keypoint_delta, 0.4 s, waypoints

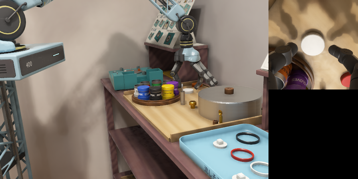R 227 353 1338, 1 100 0, 87 -1 -50, 61, tips 0 -43 176, 30 122 160, 0 41 178, -30 125 157. Camera 402, -2 26 97, 100 7 0

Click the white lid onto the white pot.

R500516500509501494491501504t500507500i500503497m500493500r500500500
